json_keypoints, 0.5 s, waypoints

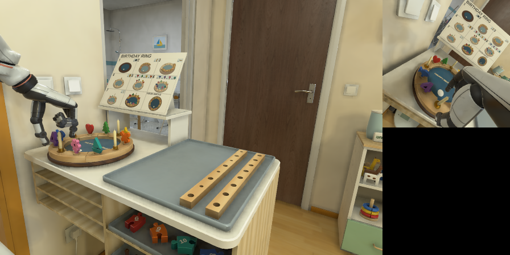R 454 381 98, 5 1 -100, 100 0 5, 44, tips 21 22 176, 21 112 178, 9 62 103, -14 58 91, -31 56 83. Base. Camera 53 -385 326, 84 49 -24, 51 -86 4
{"arm": {"points": [448.4, 380.2, 217.7, 422.4, 381.1, 96.3, 486.5, 381.1, 99.5], "thumb": [20.9, 21.6, 176.3], "index": [21.1, 111.8, 178.0], "middle": [8.8, 62.5, 103.5], "ring": [-13.8, 58.4, 90.8], "little": [-30.6, 55.8, 83.0]}, "base": [0.0, 0.0, 0.000]}

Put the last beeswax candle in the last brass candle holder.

{"arm": {"points": [448.7, 380.1, 227.1, 422.4, 381.0, 105.6, 487.0, 381.0, 108.9], "thumb": [20.9, 21.2, 176.3], "index": [21.1, 112.0, 178.0], "middle": [8.6, 62.3, 105.3], "ring": [-13.8, 57.3, 93.9], "little": [-29.8, 55.8, 84.5]}, "base": [0.1, 0.1, 0.000]}
